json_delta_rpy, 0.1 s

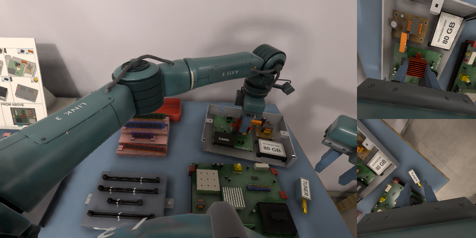R 354 -259 113, 0 0 -100, -46 -89 0, 32. L 521 -97 59, 0 0 -100, -100 1 0, 41. Base. Camera 109 19 435, 70 17 -69, 23 -97 0

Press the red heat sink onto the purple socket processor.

{"left": {"position": {"x": -0.4, "y": 0.2, "z": -4.2}, "grip": 0.29}}
